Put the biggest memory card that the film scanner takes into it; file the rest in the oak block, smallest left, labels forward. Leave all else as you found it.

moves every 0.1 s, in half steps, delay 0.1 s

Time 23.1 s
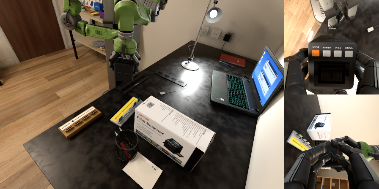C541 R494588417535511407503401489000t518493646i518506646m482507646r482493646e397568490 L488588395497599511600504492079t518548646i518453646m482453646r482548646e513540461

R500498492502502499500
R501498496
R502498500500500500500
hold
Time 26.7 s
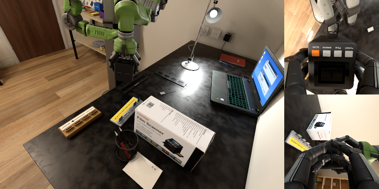C541 R494588415535512407503401488000t518493646i518506646m482506645r482493645e398568491 L488588395497599511600504492079t518548646i518453646m482453646r482548646e513540461

hold
hold
R500498502
hold
R499500496
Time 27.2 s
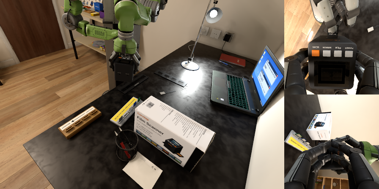C541 R494588414535512407503401488000t518493646i518506646m482506645r482493645e399568492 L488588395497599511600504492079t518548646i518453646m482453646r482548646e513540461

R501500490
R501500488
R499500487
hold
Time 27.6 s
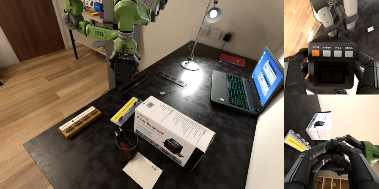C541 R494588412535512407503401488000t518493646i518506646m482506644r482493645e400568493 L488588395497599510600504492079t518548646i518453646m482453646r482548646e513540461

hold
R500500498
hold
Rt500492500i500508500m500509501r500493500
Rm500512501r500490499
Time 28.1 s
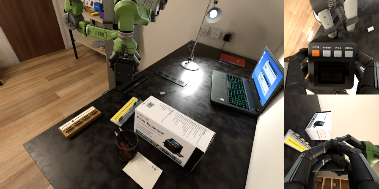C541 R494588411535512407503401488000t518492646i518507646m482507644r482492644e400568493 L488588395497599510600504492079t518548646i518453646m482453646r482548646e513540461

Rt500494501i500507501m500512502r500491499
Ri500504501m500516503r500489500
Rm500519505r500490501
Rm500518505r500499501
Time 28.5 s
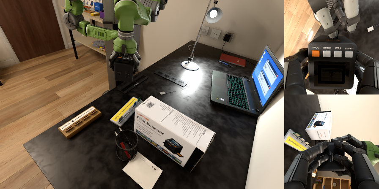C541 R494589411535512407502401488012t518486647i518514647m482514643r482482643e400568493 L488588395497599510600504492079t518548646i518453646m482453646r482548646e513540461

Rm500512504r500505501
Rm500505504r500507501
Rm500498503r500505500
Rm500492502
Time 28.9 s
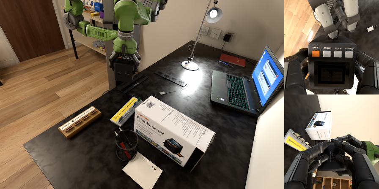C541 R494589411535512407502401488013t518485647i518514647m482518645r482484645e400568493 L488588395497599510600504492079t518548646i518453646m482453646r482548646e513539460

Rm500491502
Rm500492501r500501500
Rm500496501
Rm500507501r500500502
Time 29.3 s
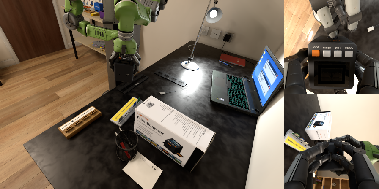C541 R494588412535512407503401488013t518485647i518514647m482507646r482486644e400568493 L488588395497599510600504492079t518548646i518453646m482453646r482548646e513540461

R501504502498506501500m500510501r500499502
R502504509491512504500m500511502
R504504517483518504500m500509502
R507504522478522505500m500502501r500499501
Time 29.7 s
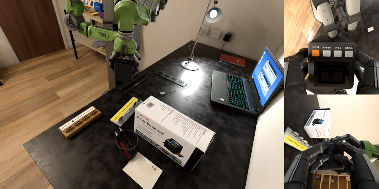C541 R494589412529508404504400493013t518486647i518514647m482516647r482486646e402569491 L488588395497599510600504492079t518548646i518453646m482453646r482548646e513540461

R507510520478526505500m500498500
R505516512480526505500
R503516505483522504500
R502512499487516503500
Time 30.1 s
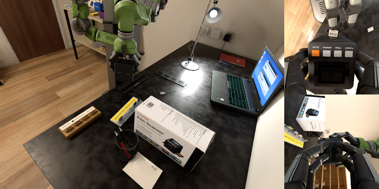C541 R494592415509491401508401509013t518486647i518515647m482515647r482485647e416573485 L488588395497599511600504492079t518548646i518453646m482453646r482548646e513540461

R502506492494508500500
R499504487
R497502487m500499500
R496502484
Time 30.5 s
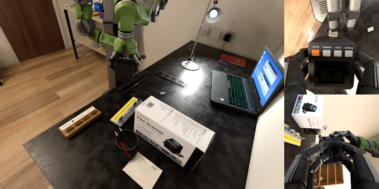C541 R494593413505488401508401512013t518486647i518514647m482518648r482485647e419573485 L488588395497599510600504492079t518548646i518453646m482453646r482548646e513540461

R498502485m500496499
R499502487
R500500485m500494498
R498500483m500493498
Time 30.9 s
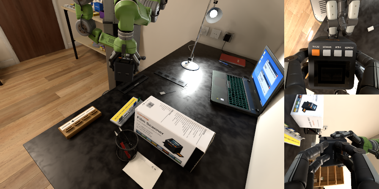C541 R494593410505489401508401512013t518486647i518514647m482520648r482488645e420573486 L488588394497600509600504493079t518548646i518453647m482453646r482548646e513540461

Rm500491497r500497502
Rm500489497r500495503 L501502511504502499500
Rr500494504
Rm500487496
R498500491m500486496r500493505 L501504511
R499500487m500485495r500492505
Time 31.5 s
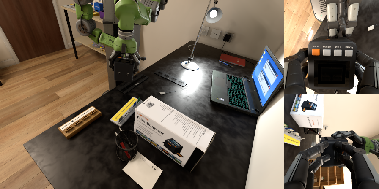C541 R494593409505489401508401512013t518486647i518514647m482520648r482489644e420573486 L488587394497600509600504492079t518548646i518453647m482453646r482548646e513540461

R498500483m500485495r500492505
Rm500486495r500492505
Rm500486496
R498498491500498500500m500486496
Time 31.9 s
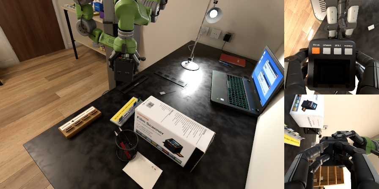C541 R494593408504489401508401511013t518486647i518514647m482516647r482486646e420573486 L488587394497600508600504492079t518548646i518453647m482453646r482548646e513540461

hold
R499498489
R500498485m500489496
R498498483m500490496
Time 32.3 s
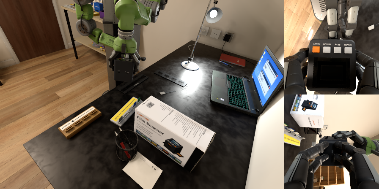C541 R493593408504489401509401511013t518486647i518514647m482512646r482483647e420573486 L488587394497600508600504493079t518548646i518453647m482453646r482548646e513540461

R498498485m500492497r500497502
R499498487
Rm500495498r500499502
Rm500496499
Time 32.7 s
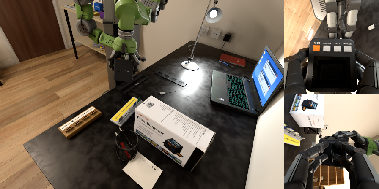C541 R493594407504489401509401511013t518486647i518515647m482510645r482482648e421573486 L488587394497600508600504493079t518548646i518453647m482453646r482548646e513540461

Rr500500501
R500496485m500497500r500500501
R499498481m500498500
Rm500498501r500501501
Rm500499502
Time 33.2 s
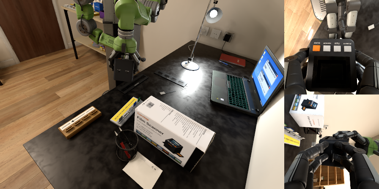C541 R493594407504489401509401511013t518486647i518515647m482511644r482483647e421574486 L488587393496600507600504493079t518548646i518453647m482453646r482548646e513540461

Rm500500502r500502501
hold
Rm500501503r500503500
R501494496m500502503
R502494507
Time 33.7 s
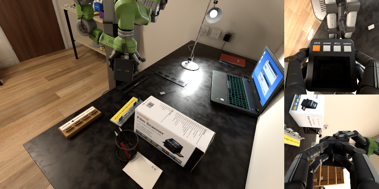C541 R493594407504489401509401511013t518486647i518514647m482511645r482484648e421574486 L488587393496600508600504493079t518548646i518453647m482453646r482548646e513540461

R502494515m500503504
R501492521m500504503r500504499 L501504511
R502492523 L500502506509502498500
R502496525r500502499 L500500502513500499500
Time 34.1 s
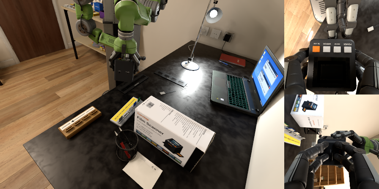C541 R494593411505489401508401511013t518486647i518515647m482514648r482486647e420573486 L488588395497599511600504492079t518548646i518453646m482453646r482548646e513540461

R502496523m500500499r500500499 L500498498521500499500
R502496517m500500498r500499500e499500498 L501498496527502499500e490450450
R503498513 L501496496528502497500
R501498511r500499500 L499496498528500497500
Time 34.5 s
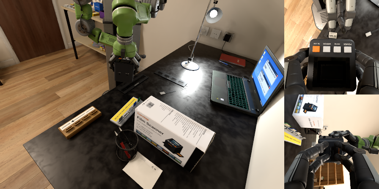C541 R494593415505489401508401511013t518486647i518514647m482514647r482486647e419573485 L488588395499596528600504492079t518548646i518453646m482453646r482548646e512533453

L500496500521500497500
R500498506 L500496500515502500500
L500498502508500500500
hold
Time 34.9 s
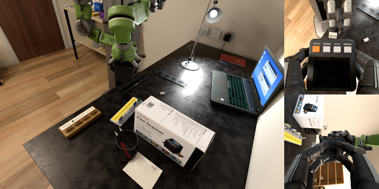C541 R494592416505489401508401511013t518486647i518515647m482515646r482486647e419573485 L488588395500591542600504492079t518548646i518453646m482453646r482548646e510525443

hold
R499494498506500500500
R497490495513500497500 L501496502
R497490497515500498500
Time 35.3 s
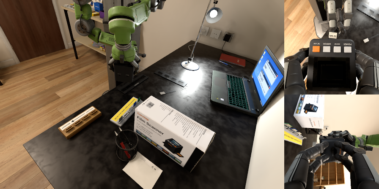C541 R494591415505494400507400507013t518486647i518515647m482515646r482486647e417573485 L488588395500591542600504492079t518548646i518453646m482453646r482548646e509524442

R499492498513500497500
hold
hold
hold
